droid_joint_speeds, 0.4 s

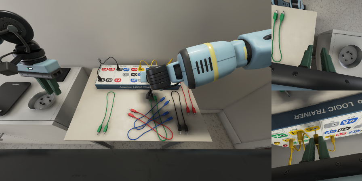R joints 134 22 -119 114 -135 71 -72, 570 -78 887, 71 -2 -70, 1 100 -2, 11. L joints 150 58 -118 111 -65 96 -138, 416 321 962, -28 3 -96, 10 99 0, 22. Torso joints 372. Base. Head 0 54. Camera 200 0 1264, 59 0 -81, 0 -100 0

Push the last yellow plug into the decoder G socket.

[-0.05, -0.02, -0.02, -0.02, -0.05, -0.01, 0.03, 1.00, 0.00, 0.00, 0.00, 0.00, 0.00, 0.00, 0.00, 0.80, 0.000, 0.000, 0.000, 0.000, 0.00, 0.00]
